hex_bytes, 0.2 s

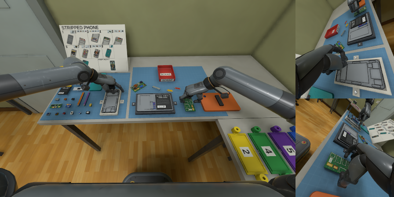R 236 519 388, 0 100 -1, -99 0 14, 30, tips 17 15 109, 27 79 111, 6 44 75, -13 40 67. L -205 478 415, -5 100 -3, -84 -6 -54, 0, tips 35 -77 95, 30 -110 121, 6 -40 65, -13 -38 59. Base. Head 0 52. Camera 1339, 0 78 62, 100 0 0

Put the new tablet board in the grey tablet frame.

7ED8107FC800800800BAB80D8098018007E97F78008008008047FB7F0800800800800800800FFF800800800800800800800800800800800800800800800800800
